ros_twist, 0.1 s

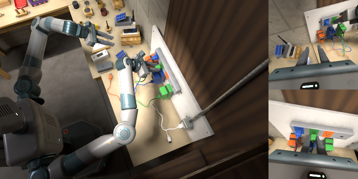R 807 116 274, 74 -1 -67, -1 -100 0, 24. L 614 368 318, 75 -16 -64, -21 -98 0, 39. Base. Camera 522 -335 1278, 10 34 -93, 93 -37 -3

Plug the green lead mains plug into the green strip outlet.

right_twist: {linear: {x: 0.015, y: 0.000, z: 0.002}, angular: {x: 0.00, y: 0.00, z: 0.00}}
right_gripper: {position: 0.000}
left_twist: {linear: {x: 0.000, y: 0.000, z: 0.000}, angular: {x: 0.00, y: 0.00, z: 0.00}}
left_gripper: {position: 0.039}
cmd_vel: {linear: {x: 0.000, y: 0.000}, angular: {z: 0.00}}
